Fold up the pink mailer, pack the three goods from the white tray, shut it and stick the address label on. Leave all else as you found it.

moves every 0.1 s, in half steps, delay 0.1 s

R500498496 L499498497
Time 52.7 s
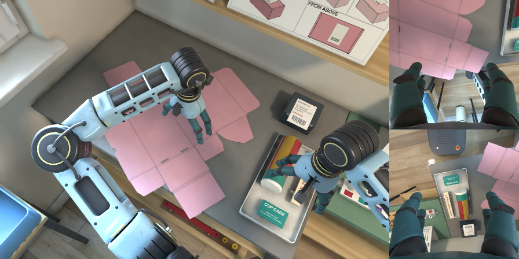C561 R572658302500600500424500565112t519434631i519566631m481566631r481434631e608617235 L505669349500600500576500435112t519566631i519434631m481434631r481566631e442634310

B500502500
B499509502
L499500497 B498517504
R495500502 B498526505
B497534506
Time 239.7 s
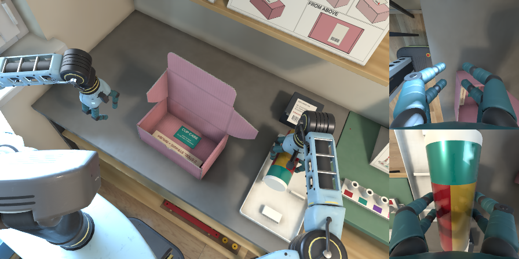C561 R585703337501600500414500550064t518460631i519540631m481540631r481460631e572653263 L441690371507599511554487583028t519522631i519477631m481478631r481522631e362650358

R435446398499478502500
R434460402499466502500
R436472411497456503500
R438476426497452501500
R443482451497450501500
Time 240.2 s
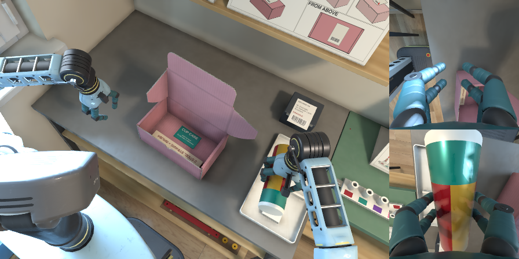C561 R573694317501600501405501533064t518460631i519540631m481540631r481460631e575650242 L441690371507599511554486583028t519522631i519477631m481478631r481522631e362650358

R448488475499450502500
R451492492499450502500
R454494500500450500500
R454494500500450500500
R453494504500450500500
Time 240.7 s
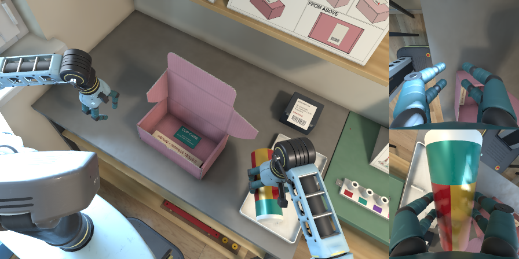C561 R562692313501600501400501497064t518460631i519540631m481540631r481460631e575650238 L441690371507599511554486583028t519522631i519477631m481478631r481522631e362650358

R446494514501450498500
R437494530502452496500
R428496545504452495500
R422496555505452493500e495488572
R419498561507452494500e490486578
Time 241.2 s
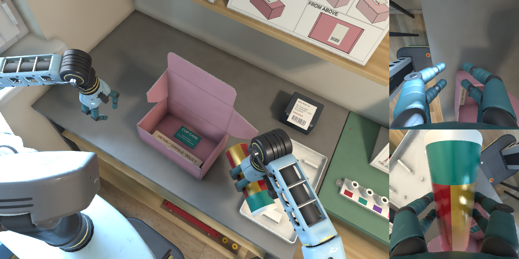C561 R550692318503600502407503463064t518460631i519540631m481540631r481460631e575649245 L441690371507599512554486583028t519522631i519477631m481478631r481522631e362650358

R417496562507452494500e486486583
R416496564507452494500e480488587
R415496570505454493500e473486593
R415498581505460493500
R412498593505464493500
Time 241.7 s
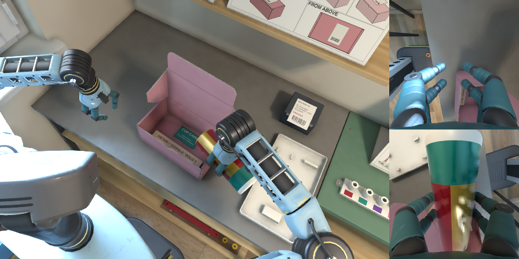C561 R533692332506600507425509434064t518460631i519540631m481540631r481460631e571647262 L441690371507599512554486583028t519522631i519477631m481478631r481522631e362650358

R412498599505468493500
R412498604504470495500
R412502604503478497500
R415510601503484497500
R423530589
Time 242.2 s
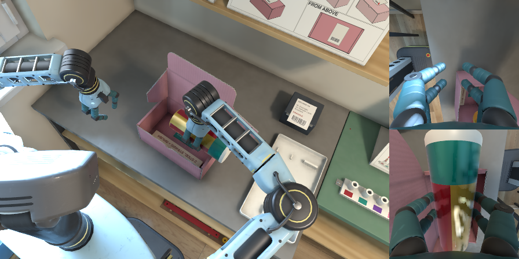C561 R515692353508599509442512420064t518460631i519540631m481540631r481460631e558645285 L441690371507599512554486583028t519522631i519477631m481478631r481522631e362650358

R436556573
R459586545
R479608524
R492612508
R498604499
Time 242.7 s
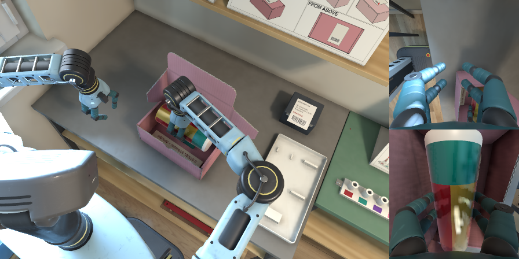C561 R504707365508599510444513418064t518460631i519540631m481540631r481460631e546650298 L441690371507599511554486583028t519522631i519477631m481478631r481522631e362650358

R499582497
R500560496
R502534496
hold
hold
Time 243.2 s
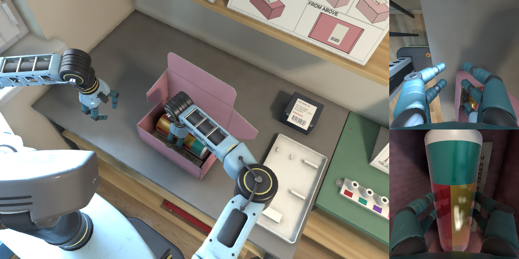C561 R504722365508599511444513418064t518460631i519540631m481540631r481460631e545658298 L441690371507599511554486583028t519522631i519477631m481478631r481522631e362650358

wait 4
R502498496
hold
hold
R501500498t500511499i500482498m500482498r500518498
Rt500501500i500501500m500501500r500501500
Rt500498500i500502500m500502500r500498500
Rt500496500i500504500m500504500r500496500
Rt500493500i500505500m500505500r500493500
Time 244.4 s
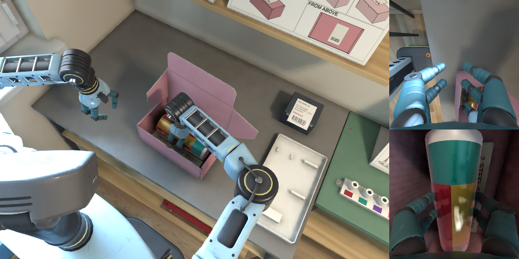C561 R504722365508599511444514419069t518458631i519543631m481543631r481458631e545658298 L441690371507599511554486583028t519522631i519477631m481478631r481522631e362650358

Rt500494500i500505500m500505500
Rt500497500i500503500m500503500r500496500
Rr500499500
R500484496
R502458496
R501430498
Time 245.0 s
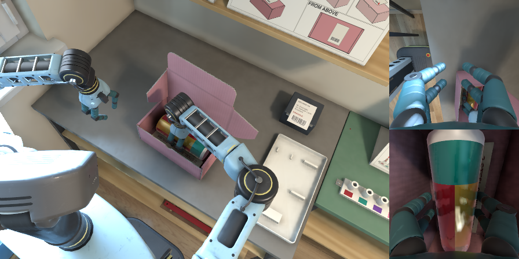C561 R504722365508599511444514419079t518452631i519547631m481547631r481452631e545658298 L441690371507599511554486583028t519522631i519477631m481478631r481522631e362650358

R501410498
R511402490t500503500i500497500m500497500r500503500
R533402475t500507500i500492500m500491500r500508500
R557416455499500502500t500502500i500497500m500497500r500502500
R574438434497500507500t500499500i500501500m500501500
